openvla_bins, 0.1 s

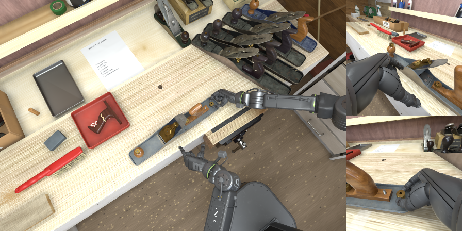R 177 -53 1017, -63 51 59, -43 -86 28, 7, tips 14 27 104, 13 54 105, 5 38 53, -8 35 48, -18 35 43. L 69 124 878, -5 -49 87, 100 -9 1, 53, tips 13 7 104, 13 -82 106, 6 -37 62, -9 -34 55, -18 -33 50. Base. Camera 968, -1 -31 -95

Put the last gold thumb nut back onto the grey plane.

128 127 126 128 128 128 0 128 128 128 128 128 128 128 128 128 128 128 128 128 128 128 128 128 128 128 128 128 168 128 128 128 128 128 128 128 128 128 128 128 128 128 128 128 128 128 128
